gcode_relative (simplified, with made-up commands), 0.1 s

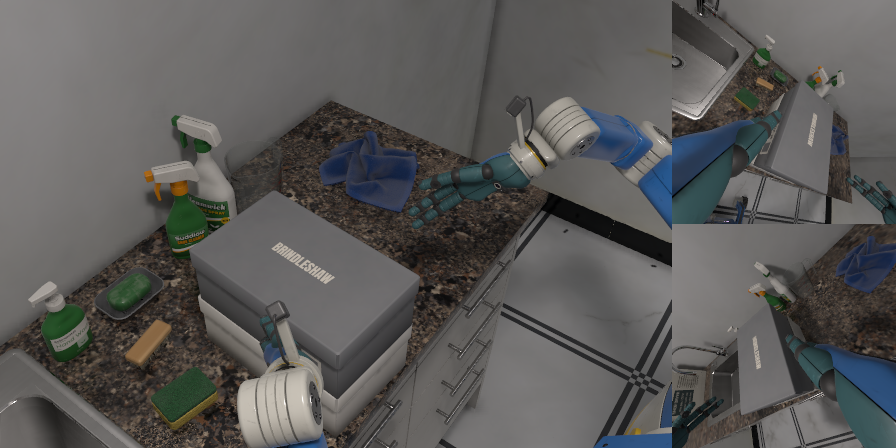R 492 -20 1251, 5 98 -21, 70 -19 -69, 30, tips 56 104 74, 27 143 97, 5 153 102. L 511 241 1250, -5 -97 -23, -71 -12 69, 29, tips 56 -104 74, 27 -143 96, 4 -153 102. Base. Camera 166 702 1972, 43 -59 -69, -81 -59 0

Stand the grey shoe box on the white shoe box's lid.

T1 G91 G1 X-0.7 Y-1.3 Z0.3 A0.0 B0.0 C0.0 S29.8
T2 G91 G1 X0.1 Y-0.8 Z0.2 A0.0 B0.0 C0.0 S28.9
